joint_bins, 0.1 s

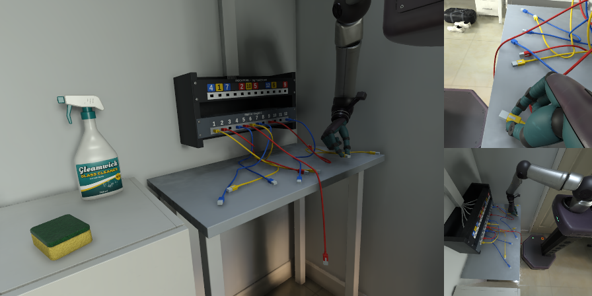R joints 29 92 -19 58 -135 -80 54, 392 -197 817, -50 14 -85, 29 96 -1, 1, tips 16 36 124, 16 60 126, 6 45 63, -10 42 56, -22 42 51. Torso joints 873. Base. Camera -43 588 1031, 82 -53 -20, -56 -83 -8

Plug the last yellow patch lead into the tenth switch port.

129 122 129 135 134 127 138 0 128 128 128 128 128 128 128 128 128 128 128 128 128 128 128 128 128 128 128
